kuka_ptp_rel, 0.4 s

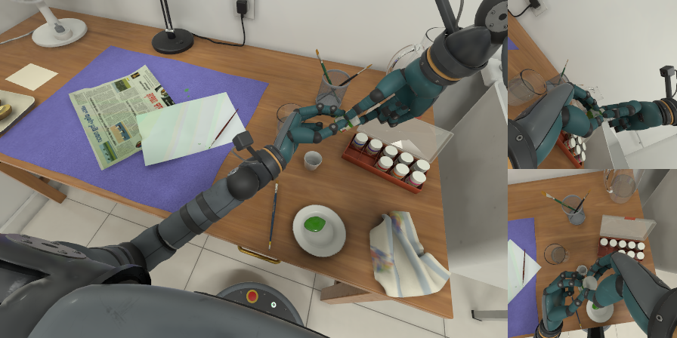R joints 76 32 -53 91 78 -101 96, 477 -58 967, -29 62 -73, 69 -39 -61, 23, tips 17 28 124, 23 66 125, 5 66 125, -10 43 56, -22 42 51. L joints 7 19 -34 114 -20 -11 137, 467 -32 953, 33 -92 21, -94 -34 0, 12, tips 23 -33 123, 24 -57 124, 7 -64 126, -10 -43 56, -22 -41 51. Torso joints 654. Camera 120 22 1281, 50 17 -85, 32 -95 0

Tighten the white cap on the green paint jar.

R: GRIP(6.4)
R: SET_thumb({thumb_x -1.8, thumb_y -2.0, thumb_z 1.3})
R: SET_index({index_x -0.8, index_y -2.7, index_z -1.5})
R: SET_middle({middle_x 0.1, middle_y 0.8, middle_z 0.9})
L: GRIP(0.0)
L: SET_thumb({thumb_x 0.3, thumb_y -1.3, thumb_z 1.0})
L: SET_index({index_x 0.2, index_y 1.1, index_z -0.2})
L: SET_middle({middle_x -0.6, middle_y 1.5, middle_z -0.2})
